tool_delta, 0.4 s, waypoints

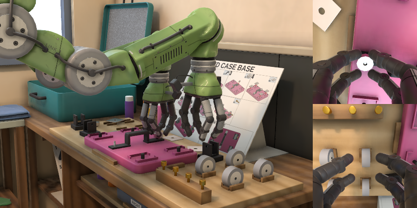R 111 271 1051, 0 100 0, -56 -1 83, 34, tips 18 -25 147, 18 25 147, -18 25 147, -18 -25 146. L 7 330 1296, -1 100 0, -77 0 -64, 9, tips 19 13 147, 18 -13 146, -18 -13 146, -18 13 146. Base. Camera 404, 0 19 98, 100 0 0

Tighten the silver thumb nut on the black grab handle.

R500500500500500500499t500500500i500501500m500500500r500500500 L500500500501500500494t500496500i500503500m500503500r500497500 B500500500
